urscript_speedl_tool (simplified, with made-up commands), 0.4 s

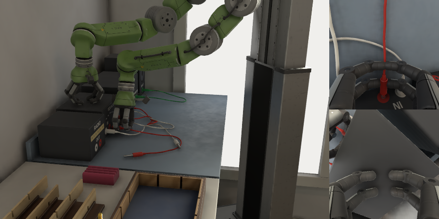R -290 439 1395, -7 99 12, -88 0 -47, 21, tips 18 -21 128, 18 16 128, -18 20 130, -18 -19 130. L -148 533 1356, -7 96 -29, -17 -29 -94, 0, tips 19 6 129, 18 -4 128, -18 -12 128, -18 11 128. Base. Camera 546, 0 31 95, 100 -1 0

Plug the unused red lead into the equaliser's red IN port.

right: speedl(in_tool([0.001, -0.002, -0.002, 0.00, 0.00, 0.00]), a=5)
right: rq_move(205)
right: set_thumb([0.000, 0.000, 0.000])
right: set_index([0.000, 0.000, 0.000])
right: set_middle([0.000, 0.000, 0.000])
right: set_ring([0.000, 0.000, 0.000])
left: speedl(in_tool([-0.051, 0.003, -0.005, 0.00, 0.02, 0.00]), a=5)
left: rq_move(255)
left: set_thumb([0.000, 0.000, 0.000])
left: set_index([0.000, 0.000, 0.000])
left: set_middle([0.000, 0.000, 0.000])
left: set_ring([0.000, 0.000, 0.000])
set_base([-0.001, 0.000, 0.001])
